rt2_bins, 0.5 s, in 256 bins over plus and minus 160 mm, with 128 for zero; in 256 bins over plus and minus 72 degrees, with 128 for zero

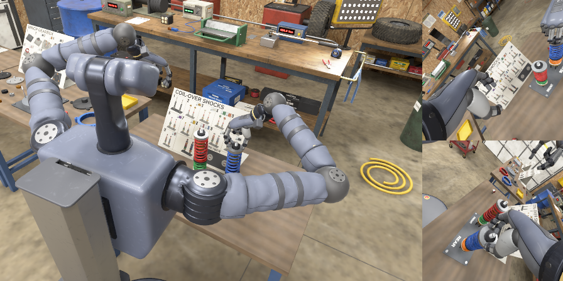R 467 -180 1035, 0 0 -100, 4 100 0, 32, tips 14 23 124, 25 74 126, 5 65 124, -10 40 61, -21 40 55. L 500 160 1181, 0 0 -100, -86 50 0, 46, tips 15 -16 124, 24 -77 125, 6 -77 125, -10 -40 66, -22 -39 59. Base. Camera -372 -400 1687, 75 29 -60, 39 -92 5

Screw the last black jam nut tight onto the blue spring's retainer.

0 128 129 128 128 128 94 235 127 132 127 127 125 128 128 122 126 128 128 125 127 129 125 128 128 128 128 128 128 135 128 128 128 128 128 128 128 128 128 128 128 128 128 128 128 128 128 128
